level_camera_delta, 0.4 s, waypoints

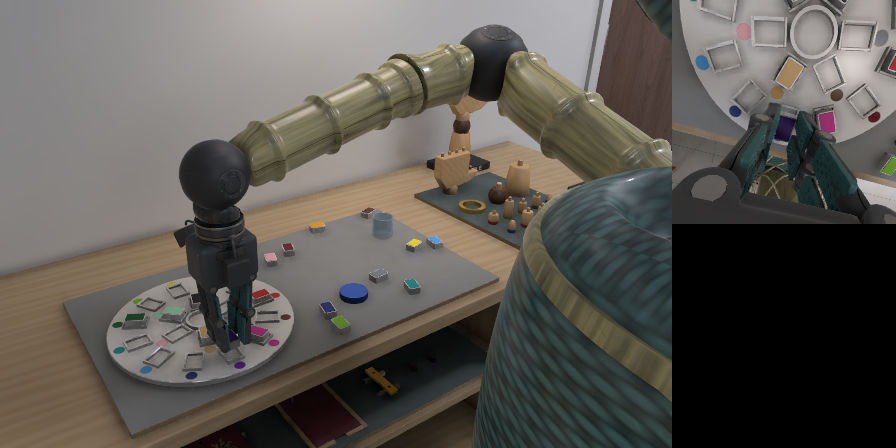R -151 512 710, -1 100 0, 82 1 57, 20. Camera 578, 0 44 90, 100 0 0

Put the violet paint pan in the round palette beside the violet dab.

R500514501500500500496
